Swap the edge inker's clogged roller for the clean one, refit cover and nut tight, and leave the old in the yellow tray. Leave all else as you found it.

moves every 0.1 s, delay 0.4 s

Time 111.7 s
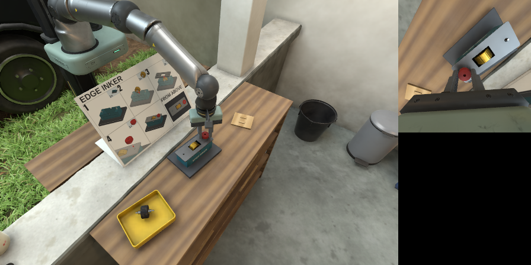C548 R506665391500600500400500494028e441576446

R501500501500554500500
R501500501500554499500
R501500501500550499500
R501500501500531500500
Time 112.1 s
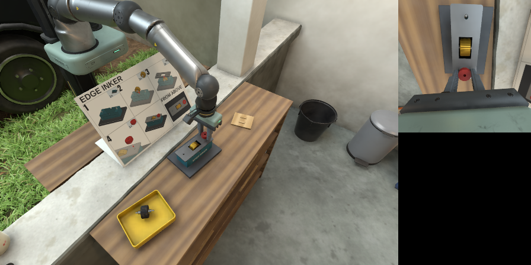C548 R506665391500600500428500570028e442577448

R501500501500511500500
hold
hold
R501500501500500500512
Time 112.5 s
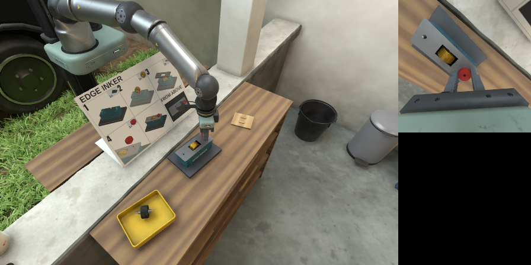C548 R506665391500600500500500600028e443578450

hold
hold
hold
R499500499500495500500
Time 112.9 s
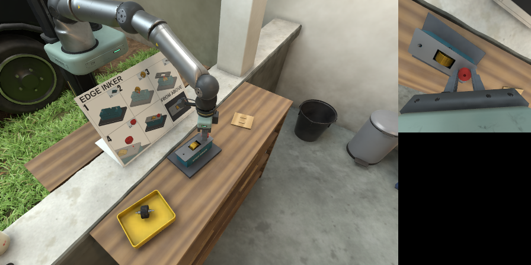C548 R506665391500600500511500599028e443578450

R499500499500476500500
R500500500500456500500
R500500500500448500500
R500500500500446500500
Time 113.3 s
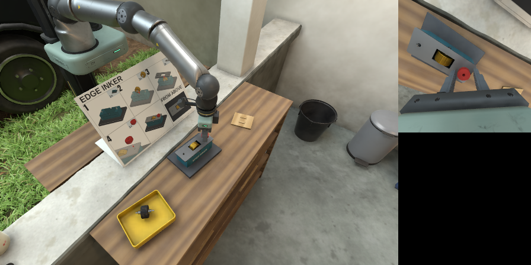C548 R507665391500600500511500599040e443578450

R500500500500446500500
R500500500500445500500
R500500500500445500500e498499496
R500500500500446500500
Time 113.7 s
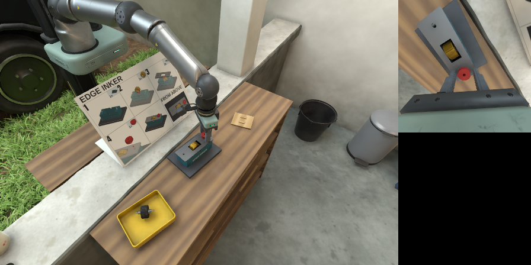C548 R506665391500600500456500590040e443578449

R500500500500446500500
R500500500500446500500
R500500500500446500500
R500500500500446500500
